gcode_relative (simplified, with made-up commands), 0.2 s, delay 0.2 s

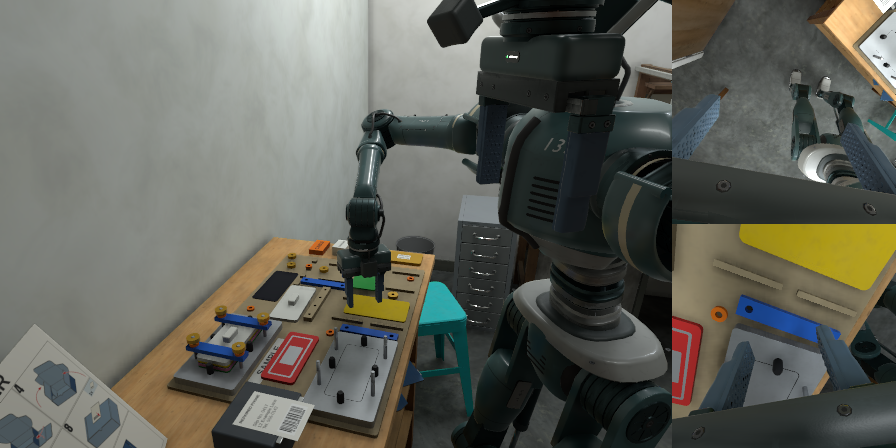R 344 -221 99, 0 2 -100, -100 -8 0, 57. L 331 301 525, 0 0 -100, 0 -100 0, 110. Base. Camera 549 628 649, -16 -91 -39, -98 18 -3

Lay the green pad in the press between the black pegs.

T1 G91 G1 X-11.7 Y-43.4 Z0.1 A0.0 B0.6 C-5.7 S85.1
